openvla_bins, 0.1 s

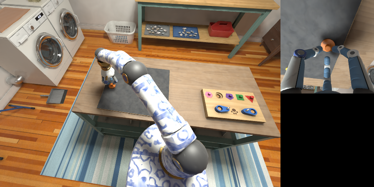R -216 -87 884, 0 52 85, -89 -39 24, 30, tips 0 -23 146, 20 12 146, -20 11 147. Base. Camera 778, 0 -52 -85

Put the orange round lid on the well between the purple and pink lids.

128 128 128 128 128 128 54 128 128 128 128 128 128 128 128 128 128 128 128
